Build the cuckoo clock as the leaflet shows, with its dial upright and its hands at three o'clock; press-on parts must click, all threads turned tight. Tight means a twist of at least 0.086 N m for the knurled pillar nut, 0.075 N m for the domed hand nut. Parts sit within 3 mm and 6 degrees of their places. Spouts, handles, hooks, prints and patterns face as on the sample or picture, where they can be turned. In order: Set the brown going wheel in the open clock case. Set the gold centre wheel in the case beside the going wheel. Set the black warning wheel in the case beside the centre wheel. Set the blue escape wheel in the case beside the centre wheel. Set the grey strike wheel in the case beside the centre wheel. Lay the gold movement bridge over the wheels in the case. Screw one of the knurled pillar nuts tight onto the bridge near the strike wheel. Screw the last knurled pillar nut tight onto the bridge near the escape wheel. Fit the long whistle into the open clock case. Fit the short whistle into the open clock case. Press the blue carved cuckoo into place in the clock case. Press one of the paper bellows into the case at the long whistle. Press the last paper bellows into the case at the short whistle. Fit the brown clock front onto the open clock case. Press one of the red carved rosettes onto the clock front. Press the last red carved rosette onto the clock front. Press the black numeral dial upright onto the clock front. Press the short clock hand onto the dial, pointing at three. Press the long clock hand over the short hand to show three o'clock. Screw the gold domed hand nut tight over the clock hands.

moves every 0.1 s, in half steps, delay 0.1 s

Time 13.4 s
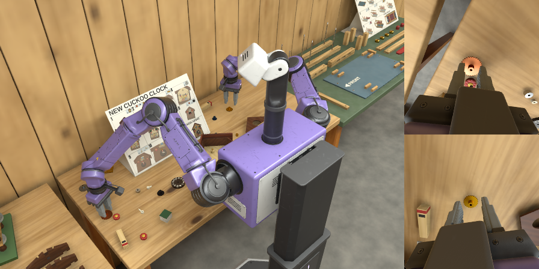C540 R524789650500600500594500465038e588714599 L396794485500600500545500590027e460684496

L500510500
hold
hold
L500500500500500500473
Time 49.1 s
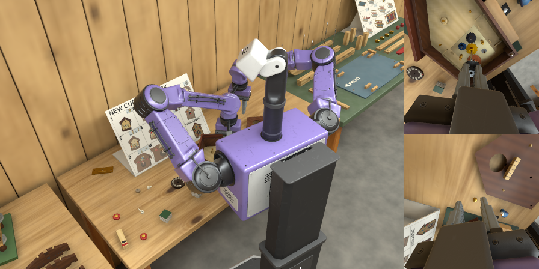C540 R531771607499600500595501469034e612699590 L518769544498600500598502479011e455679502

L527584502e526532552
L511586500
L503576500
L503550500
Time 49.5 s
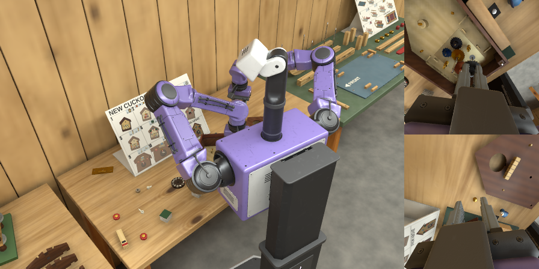C540 R531771607499600500595501469034e612699590 L524780545499600500598501479011e461682511

hold
hold
hold
hold
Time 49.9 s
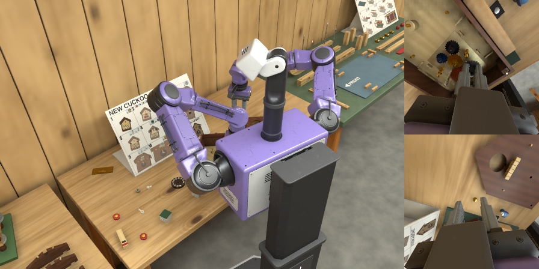C540 R531771607499600500595501469034e612699590 L525786545500600500598500479011e462684513

hold
L499506499
L499512499
L497518497499500499500
L499518499
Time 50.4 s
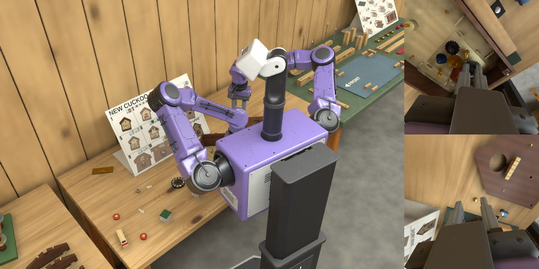C540 R531771607499600500595501469034e612699590 L524787545500600500598500479011e462685514

L499514499
hold
hold
hold
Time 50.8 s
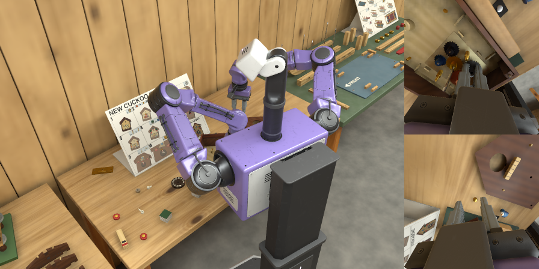C540 R531771607499600500595501469034e612699590 L524789545500600500598500479011e462686515

L500500500
hold
L500502500
L500512500
L500522500500500500510
L500522500500500500508
L500510500e500508506
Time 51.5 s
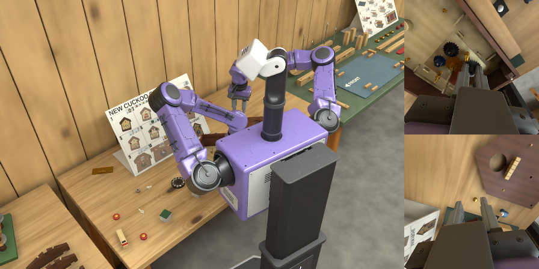C540 R531771607499600500595501469034e612699590 L524790545500600500598500479022e463686515

L500482500e493496493
L500454500e488484481
L500424500e484470465
R500500497500496500500 L500406500e482464457
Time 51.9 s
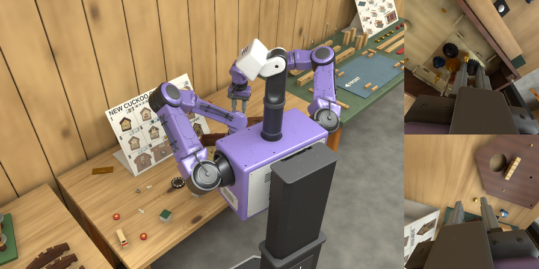C540 R531771607499600500595501469034e612699590 L524790545500600500598500479019e462686515

R501506483500482500500 L499400499500502500500e482462454
R503514465500464500500 L492402497500504500532e478466453
R505526441499438499500 L468416492500508500500e461476446
R507536420500416497500 L440432485500516500500e440490436
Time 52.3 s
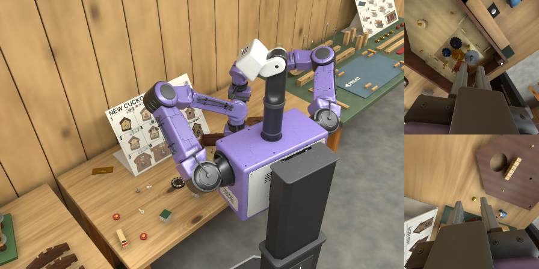C540 R531772606499600500597501475034e612699590 L524776545500600500598500479027e459681508

R509546404500398497500 L405448477499524501500e415508421
R508554397500394500500 L378458472499532501500e399522406
R509560407500410500500 L362466467499536501500e392536393
R507562425500432500500 L355470465499538501500e395546382
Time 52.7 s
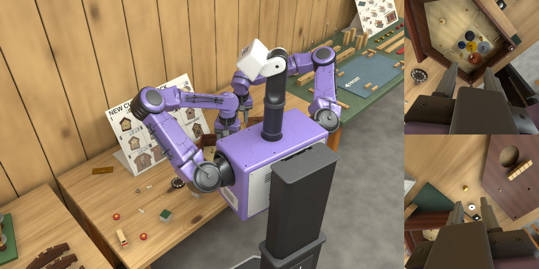C540 R532778593500600500598500522034e613700590 L513766542500600500595500469051e448680497

R506560451499460499500 L353474465499540501500
R502552473 L350474465499540501500
R500536489 L350474465499540501500
L350474465499540501500e444568375
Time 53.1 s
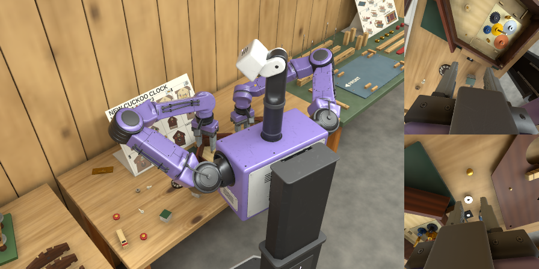C540 R533787583501600500587499549034e611702591 L491761537501600500587500450051e433688479

L350474465499540501500e455574381
L351476464499540501500e466578390
L350476465500540503500
L348476469500540503500
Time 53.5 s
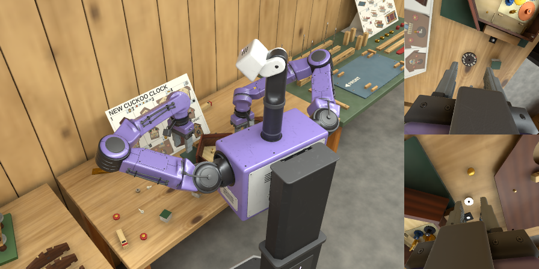C540 R533790583501600500587499550034e610703592 L469757532501600500575499434051e425699460

L347474473500540503500
L346474479499540501500
L345474489499540501500
L346474499499540501500
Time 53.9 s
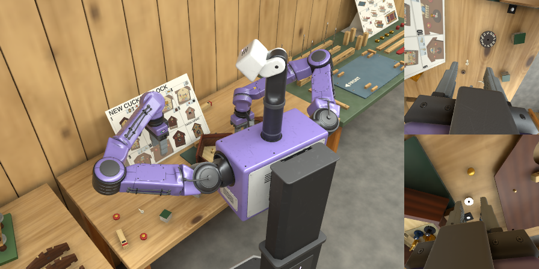C540 R533790583501600500587499550034e610703592 L446753528501600501559500419051e423708448

L347474512499540501500
L348474522500540503500
L349472532500540503500
L350474541500540503500e494484558
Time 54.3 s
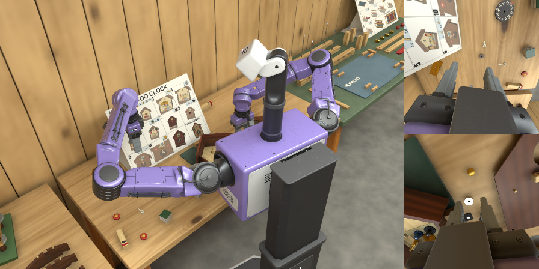C540 R533790583501600500587499550034e610703592 L423749529501600500541499409051e423710447

L354478549500540503500e493482578
L359486555500538503500e494486590
L368508558500534503500
L379534558500526503500
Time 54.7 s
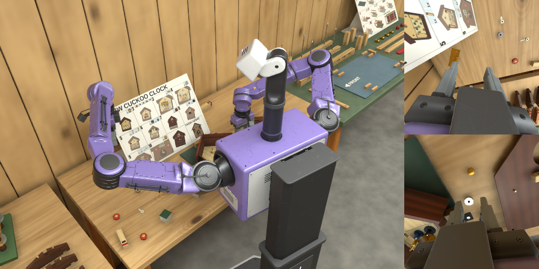C540 R533790583501600500587499550034e610703592 L401745536501600500522499402051e422707456

L395566554501518501500
L412592546
L437614532
L461624520
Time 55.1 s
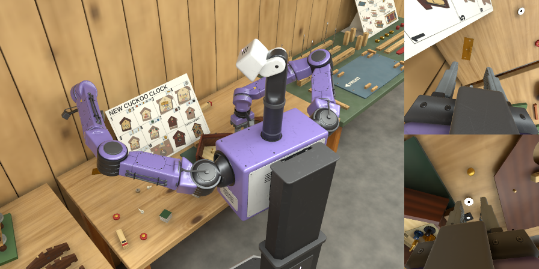C540 R533790583501600500587499550034e610703592 L385752544501600499510499400051e422708470

L480626511501500504500
L491624505e491546503
L497620503e493546498
L500614500
